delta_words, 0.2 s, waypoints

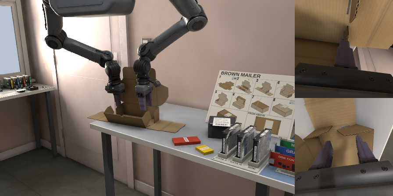R -19 394 1387, 6 99 11, -49 12 -87, 54. L -180 425 1558, 9 99 14, -85 0 53, 0. Base. Camera 1307, -1 25 97, 100 3 0

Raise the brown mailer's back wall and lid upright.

R right 13 down 11 tipaway 0 L left 1 down 6 near 2 tipaway 0 B500500500
